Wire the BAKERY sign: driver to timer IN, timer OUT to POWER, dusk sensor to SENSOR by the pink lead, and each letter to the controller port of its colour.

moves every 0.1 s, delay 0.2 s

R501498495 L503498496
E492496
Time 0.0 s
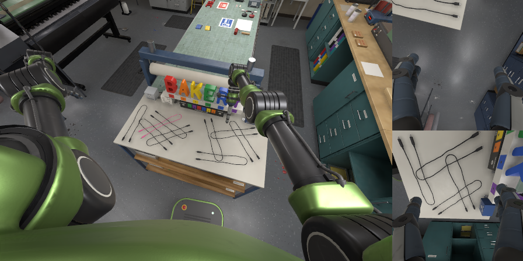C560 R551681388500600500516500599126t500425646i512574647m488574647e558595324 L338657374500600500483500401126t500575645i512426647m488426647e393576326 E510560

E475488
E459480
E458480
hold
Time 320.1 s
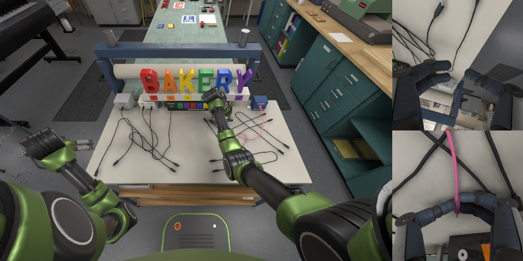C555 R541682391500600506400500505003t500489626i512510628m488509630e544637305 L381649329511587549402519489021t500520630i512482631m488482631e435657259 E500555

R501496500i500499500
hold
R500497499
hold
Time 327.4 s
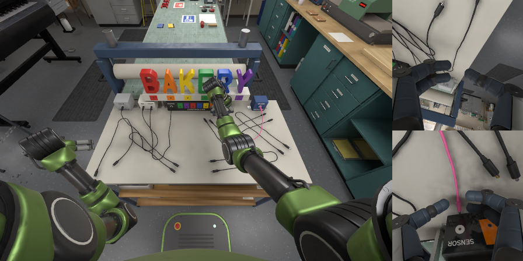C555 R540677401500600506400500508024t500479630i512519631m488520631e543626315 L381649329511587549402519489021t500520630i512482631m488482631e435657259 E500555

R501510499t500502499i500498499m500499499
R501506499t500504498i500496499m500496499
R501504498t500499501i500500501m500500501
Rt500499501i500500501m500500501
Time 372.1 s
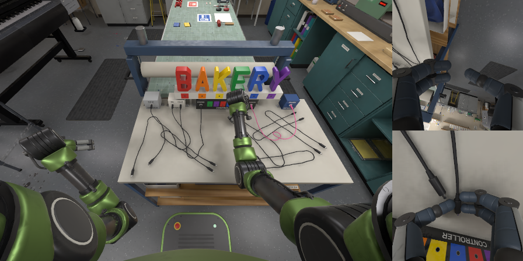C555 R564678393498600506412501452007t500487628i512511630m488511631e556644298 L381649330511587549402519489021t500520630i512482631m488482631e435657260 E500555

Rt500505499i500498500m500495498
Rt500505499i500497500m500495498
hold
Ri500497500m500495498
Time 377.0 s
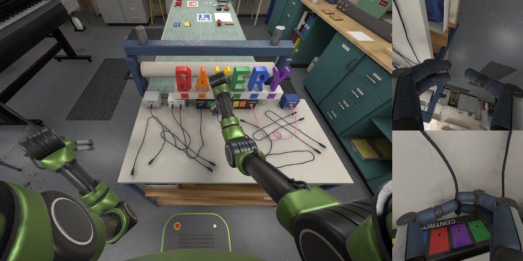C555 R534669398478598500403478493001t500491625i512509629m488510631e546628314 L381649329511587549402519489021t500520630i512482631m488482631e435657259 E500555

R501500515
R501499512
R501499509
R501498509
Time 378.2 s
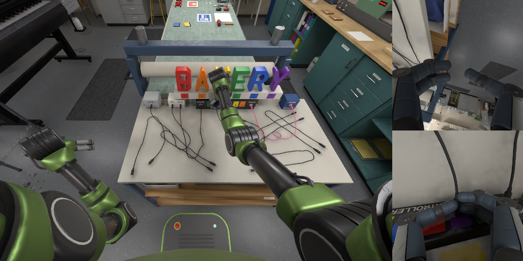C555 R533670410478597505403479491001t500491625i512509629m488510631e545620321 L381649329511587549402519489021t500520630i512482631m488482631e435657259 E500555

R501498501
R500499499
R500499498t500512493i500490494m500488492
Rt500501499i500500498m500498497
Rt500493504i500507501m500506500
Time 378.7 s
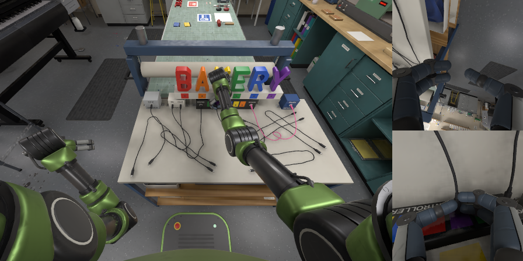C555 R533670410478597506403479491001t500491626i512509629m488510631e545620320 L381649329511587549402519489021t500520630i512482631m488482631e435657259 E500555

Rt500491504i500508501m500507500
Rt500491504i500508502m500507500
Rt500494502i500504501m500504500
Rt500499500m500501500
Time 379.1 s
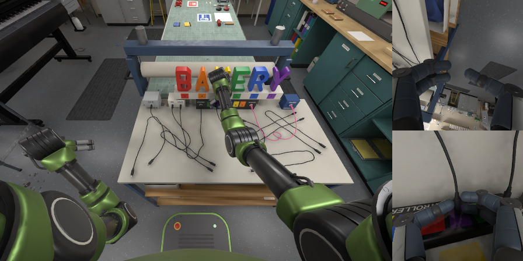C555 R533669409478597506403479491013t500484629i512515630m488515630e545621320 L381649329511587549402519489021t500520630i512482631m488482631e435657259 E500555

hold
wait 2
R503490495
R507481491500498500500t500496500i500504500m500504500
R517475483501490499500t500493500i500507500m500507500
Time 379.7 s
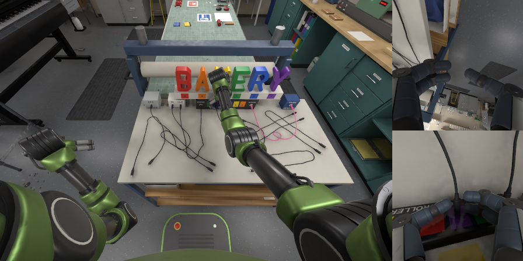C555 R533669409478597506403479491018t500482629i512517630m488517630e545621320 L381649329511587549402519489021t500520630i512482631m488482631e435657259 E500555

R529476475502479498500
R543483470503468497500
R554490469504462495500 L501499499
R560497471505459494500
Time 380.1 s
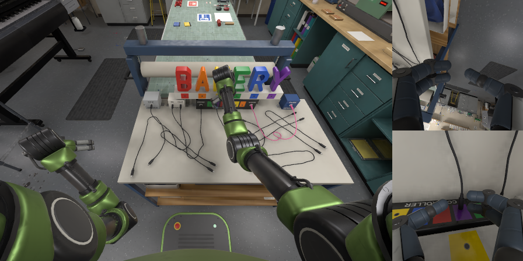C555 R539663404479598504404480478030t500476629i512523631m488523630e547625316 L381649329511587549402519489021t500520630i512482631m488482631e435657259 E500555

R563503473506458492500
R562510475506458490500
R559516477506460489500
R547521482506468490500
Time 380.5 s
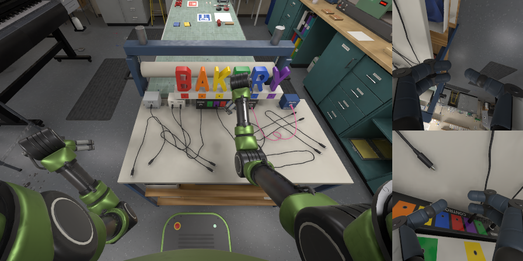C555 R557662395484599501422488438032t500475629i512524631m488524630e555637306 L381649329511587549402519489021t500520630i512482631m488482631e435657259 E500555

R533523488505476492500
R519518493
hold
hold
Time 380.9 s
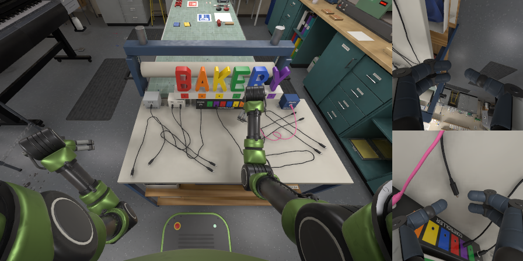C555 R572668391493600503447499415032t500475629i512524631m488524630e562645295 L381649329511587549402519489021t500520630i512482631m488482631e434657259 E500555

hold
hold
hold
R501503500500494500500t500505500i500495500m500495500
R501508501500489500500
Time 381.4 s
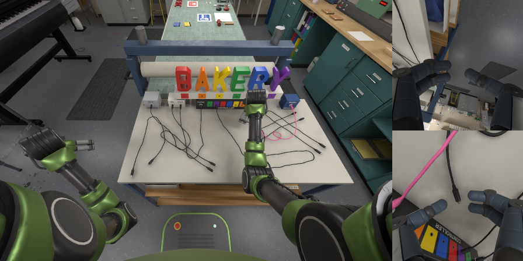C555 R573670390494600503450500413032t500475629i512524631m488524630e562646293 L381649329511587549402519489021t500520630i512482631m488482631e434657259 E500555

R502513501500486499500t500505500i500495500m500495500
R501516501500487499500t500502500i500499500m500499500
R501516500t500505498i500496499m500496499
R501514500t500502499i500498499m500498499
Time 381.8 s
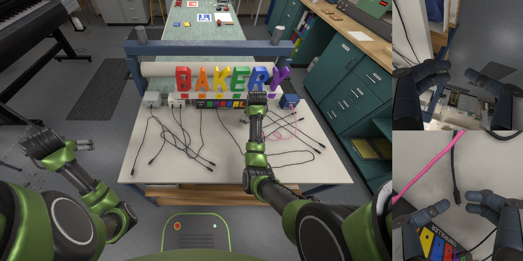C555 R573673391495600502460500409022t500480629i512519631m488519630e563647292 L381649329511587549402519489021t500520630i512482631m488482631e434657259 E500555

R500511499t500500501i500499500m500499500
R500509498t500498501
R500507498
R500506498
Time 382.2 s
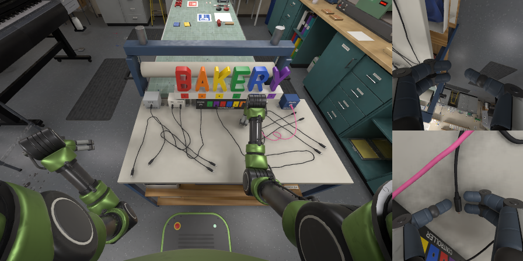C555 R574677391495600502465500406018t500482629i512517630m488517630e563647291 L381649329511587549402519489021t500520630i512482631m488482631e434657259 E500555

R500507497t500499501
R500508497
R500508497t500499502
R500508497499500501500i500501501
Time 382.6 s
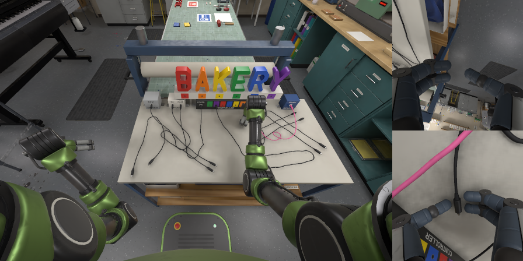C555 R574678391495600503465501406019t500482628i512518630m488518630e563648291 L381649329511587549402519489021t500520630i512482631m488482631e435657259 E500555

hold
Rt500498503
Ri500501502
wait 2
Rt500503502i500496501m500495501
hold
Rt500504501i500495500m500495500
Rt500504501i500496501m500494500
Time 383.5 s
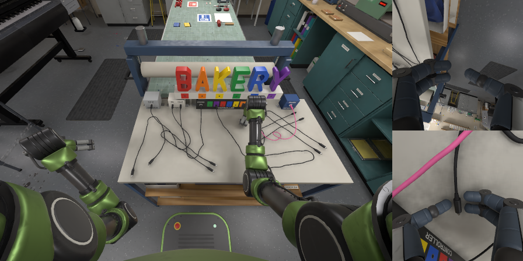C555 R574678391495600504465502406018t500482629i512517630m488517630e563648291 L381649330511587549402519489021t500520630i512482631m488482631e435657260 E500555

Ri500496501m500494500
Rt500503502i500496501
Rt500498502i500496501m500501500
Rt500500501i500500499m500498498
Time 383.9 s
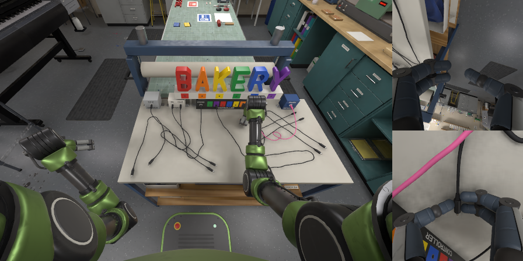C555 R574678391495600503465502406008t500486628i512512630m488512631e563648291 L381649330511587549402519489021t500520630i512482631m488482631e435657259 E500555

Rt500503498i500499498m500496497
Rt500505497i500498498m500493496
Rt500505498i500497499m500494497
hold
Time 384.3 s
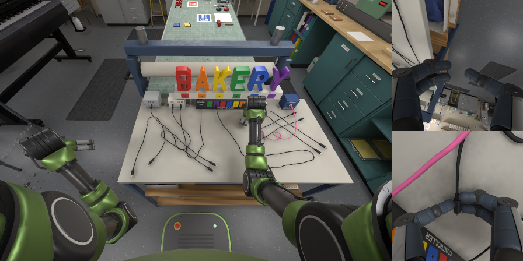C555 R574678391495600503465501406007t500487628i512511629m488511631e563648291 L381649330511587549402519489021t500520630i512482631m488482631e435657260 E500555

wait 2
R500504498t500503499m500496498
R501501498t500503500i500498500m500496499
R501498499t500502500
R501495499i500499500m500497499
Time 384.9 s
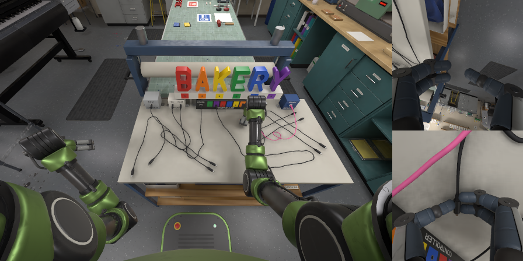C555 R574678391495600503465501406005t500488627i512510628m488510630e563648291 L381649329511587549402519489021t500520630i512482631m488482631e435657259 E500555

R501495500t500502500i500499500
Rt500502500
hold
hold
